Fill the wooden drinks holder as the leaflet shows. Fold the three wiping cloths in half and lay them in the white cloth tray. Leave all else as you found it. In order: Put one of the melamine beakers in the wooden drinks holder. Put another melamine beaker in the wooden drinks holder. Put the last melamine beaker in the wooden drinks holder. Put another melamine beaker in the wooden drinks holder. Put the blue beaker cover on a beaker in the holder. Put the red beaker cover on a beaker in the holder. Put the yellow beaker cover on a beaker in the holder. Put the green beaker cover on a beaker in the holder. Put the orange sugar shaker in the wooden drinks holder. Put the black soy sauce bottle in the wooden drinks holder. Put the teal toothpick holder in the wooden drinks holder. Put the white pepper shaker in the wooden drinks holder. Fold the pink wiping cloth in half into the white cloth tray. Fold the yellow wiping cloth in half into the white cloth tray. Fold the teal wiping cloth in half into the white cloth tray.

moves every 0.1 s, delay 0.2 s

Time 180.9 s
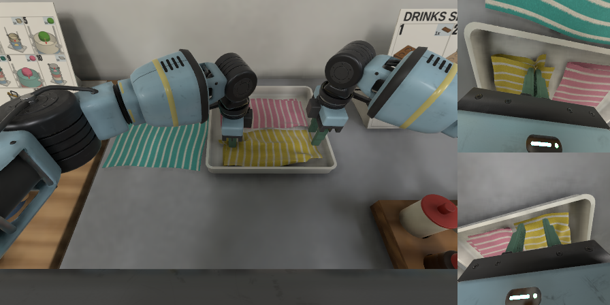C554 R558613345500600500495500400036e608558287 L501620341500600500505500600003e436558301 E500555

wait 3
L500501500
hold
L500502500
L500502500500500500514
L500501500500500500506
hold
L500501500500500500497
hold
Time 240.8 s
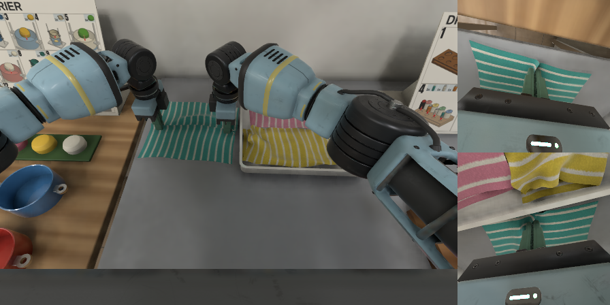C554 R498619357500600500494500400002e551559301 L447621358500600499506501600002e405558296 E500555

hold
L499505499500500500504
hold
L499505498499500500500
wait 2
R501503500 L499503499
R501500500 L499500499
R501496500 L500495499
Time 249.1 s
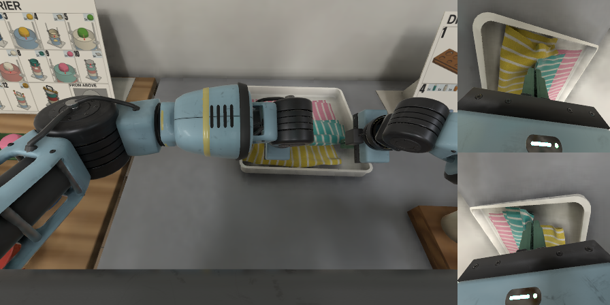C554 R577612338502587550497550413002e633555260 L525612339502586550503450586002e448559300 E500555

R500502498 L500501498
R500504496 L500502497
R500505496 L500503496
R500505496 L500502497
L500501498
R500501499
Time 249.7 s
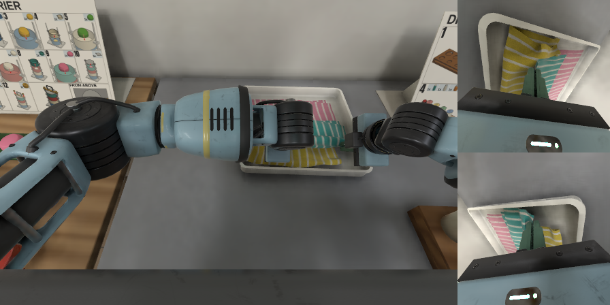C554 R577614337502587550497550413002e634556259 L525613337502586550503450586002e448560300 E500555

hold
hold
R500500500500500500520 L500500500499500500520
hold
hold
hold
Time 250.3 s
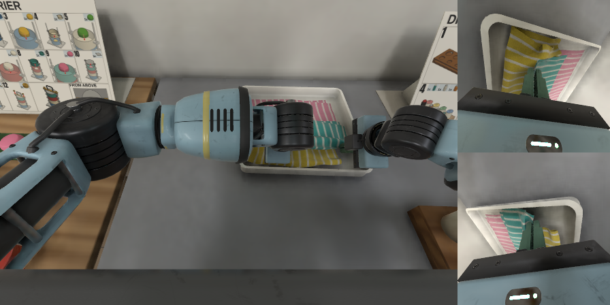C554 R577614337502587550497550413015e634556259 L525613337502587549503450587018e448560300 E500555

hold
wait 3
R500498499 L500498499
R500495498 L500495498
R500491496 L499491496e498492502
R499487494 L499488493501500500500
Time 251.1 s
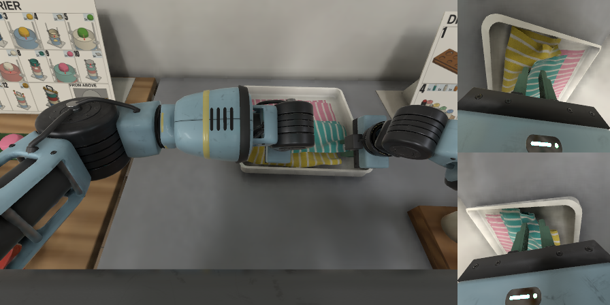C554 R577613336502587550497550413022e634556259 L525612337502587549503451587022e448560300 E500555

R499483492 L499485491
R500481491500500500505 L497483491500500500505
R502480492 L492481491499500500500
R505479493499500500508e504487495 L487480491498500500512
R508477494497500500500 L479480492497500500500
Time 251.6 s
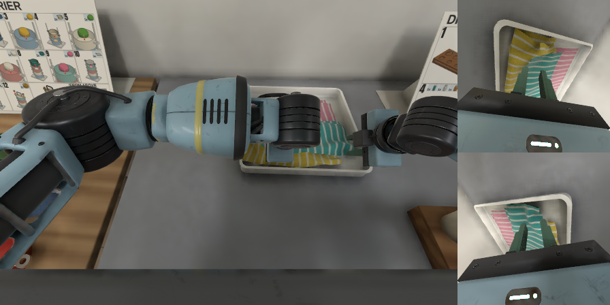C554 R577604332502587550497550413027e636552256 L523604332502587550503450587027e446555301 E500555

R510476496496500500509 L472479493496500500509
R511476497495500500500 L467480493495500500500
R513476497495501500508 L464480494495500501508
R514478498496501500500 L462482495495500501500e464490498
R514482499496500500506 L460485495495500500506e462490496
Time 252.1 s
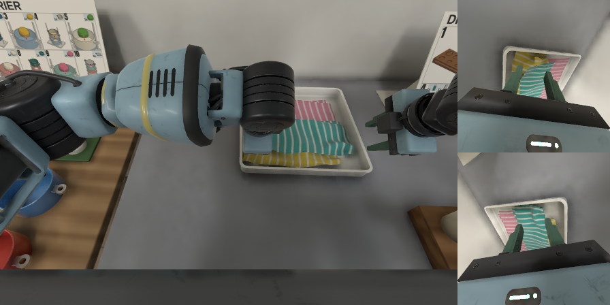C554 R583590329502590543496543410052e638546253 L505591328502590543504457590052e430551302 E500555

R513486500496500500500 L459490496495500500500
R513490500496500500506 L458493496496500501506
R513490501 L457494497496500501500
R514491500498500500504 L457495497496500500504
R512493500497500500500 L461496497496499500500
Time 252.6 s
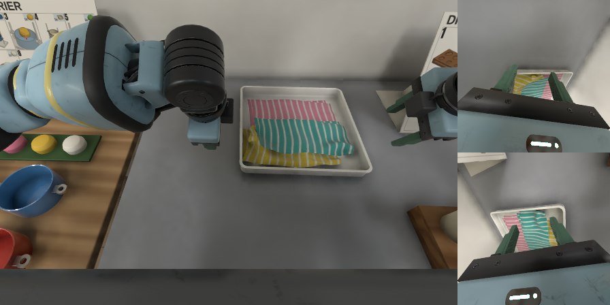C554 R590583329501592538497538408064e639543251 L485587326502593537504463593064e409548298 E500555

R510494500 L468497498496499501500
R507496501499500500500 L477498499497500501500
R505498500499500500500 L486499499
R502499500 L493499499
hold
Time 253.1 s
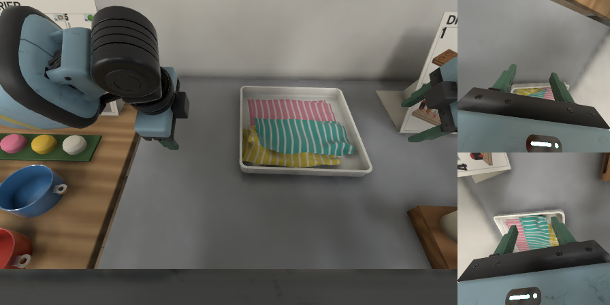C554 R595581329501594535497535406068e640542249 L469585325501595532504468595068e395548292 E500555

hold
hold
hold
hold
hold
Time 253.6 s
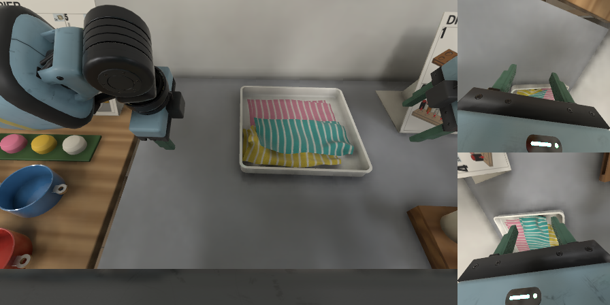C554 R595581329501594535497535406068e640542249 L469585324501595532504468595068e395547292 E500555

hold
hold
hold
hold
hold
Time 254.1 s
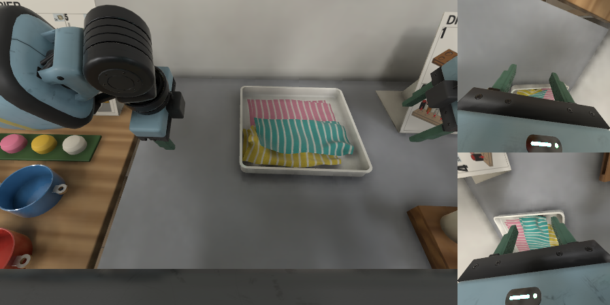C554 R595581329501594535497535406068e640542249 L469585324501595532504468595068e395547292 E500555

done
